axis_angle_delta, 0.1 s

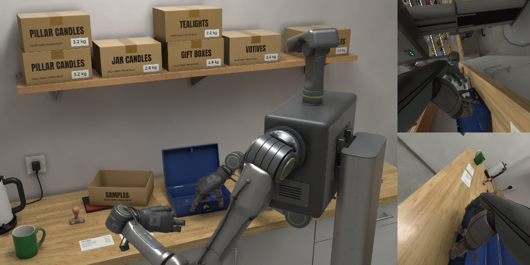R 534 -181 51, 19 -18 -97, 69 72 0, 78, tips 18 -9 148, 18 121 149, 8 52 88, -12 48 78, -25 46 71. L 521 139 135, 33 -81 -48, 93 38 0, 61, tips 18 -16 148, 28 -95 149, 7 -96 149, -11 -48 78, -26 -46 71. Camera -350 1379 1029, 48 -81 -34, -86 -50 -1

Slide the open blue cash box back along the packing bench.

right position: 0.5 -1.1 -0.2; rotation: -0.06 0.12 0.99 0.5; gripper: 7.8; index: 0.0 -0.1 0.0; middle: 0.0 0.0 0.0; ring: 0.0 0.0 0.0; little: 0.0 0.0 0.0
left position: 0.0 0.0 0.0; rotation: 0.99 0.05 0.15 0.1; gripper: 6.2; thumb: 0.0 0.0 0.0; index: 0.0 0.0 0.0; middle: 0.0 0.1 0.0; ring: 0.0 0.0 0.0; little: 0.0 0.0 0.0
